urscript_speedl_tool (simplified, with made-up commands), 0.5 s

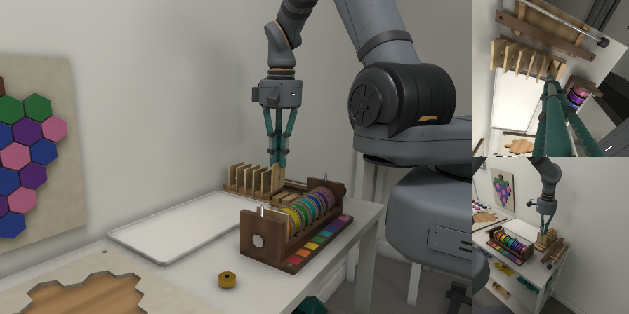R 104 200 800, 0 100 1, 90 0 43, 10. Base. Camera 308, 0 23 97, 100 0 0

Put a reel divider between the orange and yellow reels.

speedl(in_tool([-0.151, -0.092, -0.103, 0.01, -0.01, -1.11]), a=5)
rq_move(243)
set_base([0.000, 0.000, 0.000])
